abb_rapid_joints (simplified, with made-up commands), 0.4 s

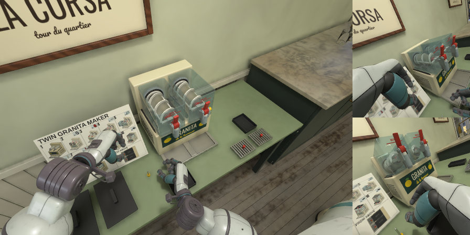R joints 20 12 -36 123 128 64 -59, 612 -36 86, 79 37 -49, 49 -86 14, 13, tips 21 35 153, 23 82 155, 9 54 93. L joints 63 46 -31 128 51 -68 29, 662 101 292, 17 -29 -94, -84 46 -30, 12, tips 21 -36 153, 23 -81 155, 9 -54 93. Torso joints 434. Base. Camera 255 80 869, 58 -31 -75, -50 -86 -2
T_ROB_R: MoveAbsJ [19.8,12.2,-35.6,123.5,128.4,63.9,-58.8], v10, fine, tool0;
T_ROB_R: g_MoveTo 12.6;
T_ROB_R: Set_thumb [21.2,34.9,153.3];
T_ROB_R: Set_index [22.9,81.7,154.6];
T_ROB_R: Set_middle [8.8,54.2,92.8];
T_ROB_L: MoveAbsJ [62.9,45.9,-30.8,128.1,51.4,-67.6,29.1], v10, fine, tool0;
T_ROB_L: g_MoveTo 11.8;
T_ROB_L: Set_thumb [21.1,-35.6,153.5];
T_ROB_L: Set_index [23.4,-81.1,154.9];
T_ROB_L: Set_middle [8.7,-54.5,92.7];
Set_torso [434.0];
Set_base [0.0,0.0,0.0];

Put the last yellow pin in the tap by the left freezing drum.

T_ROB_R: MoveAbsJ [25.1,12.3,-42.4,119.6,134.0,71.6,-49.3], v150, fine, tool0;
T_ROB_R: g_MoveTo 12.4;
T_ROB_R: Set_thumb [21.4,34.9,153.3];
T_ROB_R: Set_index [22.8,81.9,154.6];
T_ROB_R: Set_middle [8.8,54.3,93.4];
T_ROB_L: MoveAbsJ [64.6,46.1,-31.1,129.4,49.5,-69.4,29.2], v40, fine, tool0;
T_ROB_L: g_MoveTo 11.4;
T_ROB_L: Set_thumb [21.1,-35.4,153.5];
T_ROB_L: Set_index [23.2,-80.4,154.9];
T_ROB_L: Set_middle [8.5,-53.9,93.2];
Set_torso [433.1];
Set_base [0.1,-0.1,0.0];
